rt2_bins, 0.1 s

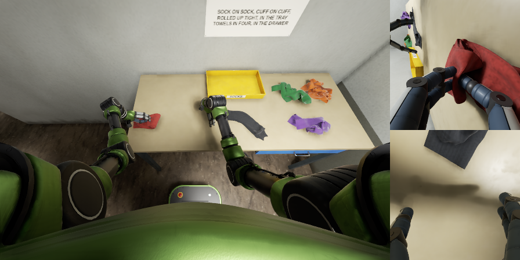R 604 -72 877, 0 0 -100, -86 -51 0, 126, tips 0 -75 145, 12 74 147, -12 74 147. L 586 313 865, 12 -84 -54, -8 53 -84, 0, tips 0 12 145, 12 -6 147, -12 -5 148. Base. Head 0 63. Camera 98 1 1674, 45 0 -89, 0 -100 0

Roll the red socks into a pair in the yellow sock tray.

0 128 128 128 128 128 128 0 128 128 128 128 128 128 128 128 128 128 128 128 128 128 128 255 128 128 128 128 128 128 128 128 128 128 128 128 128 128
